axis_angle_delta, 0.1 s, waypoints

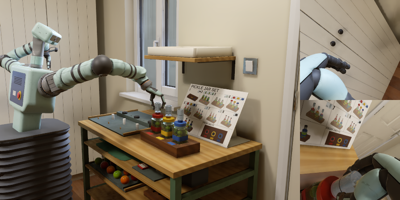R 501 -497 183, 1 -2 -100, 53 -85 2, 24, tips 12 22 104, 20 58 105, 4 58 104. L 305 469 345, 0 -1 -100, -41 -91 1, 81, tips 13 10 103, 18 -89 104, 3 -90 105. Base. Camera -505 -1668 525, 62 76 -19, 77 -63 -1

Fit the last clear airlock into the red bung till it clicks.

right position: 0.0 -0.1 0.4; rotation: 0.57 0.82 -0.02 0.4; gripper: 0.9; thumb: 0.3 2.5 -0.9; index: -0.2 -1.3 -0.4; middle: 0.0 -1.1 -0.3
left position: 0.0 -0.1 0.1; rotation: 0.60 0.14 -0.79 0.6
base: 0.0 0.0 0.0
